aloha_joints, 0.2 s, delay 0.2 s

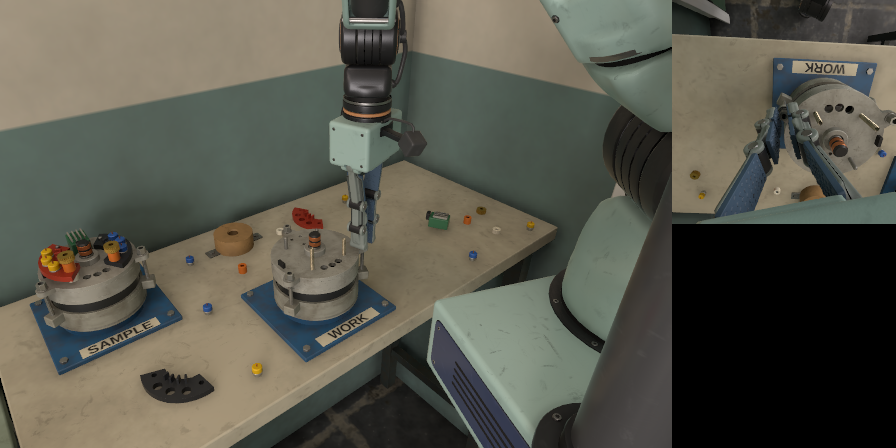R joints -68 36 -56 128 48 41 118, 379 129 123, 0 0 -100, -64 77 0, 11. Torso joints 377. Base. Camera -203 349 513, 82 -25 -52, -29 -96 0
[-1.181, 0.625, -0.975, 2.229, 0.829, 0.716, 2.059, 0.08, 0.377, 0.000, 0.000, 0.000]

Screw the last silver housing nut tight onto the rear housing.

[-1.205, 0.644, -1.003, 2.228, 0.858, 0.733, 2.177, 0.00, 0.377, 0.000, 0.000, 0.000]
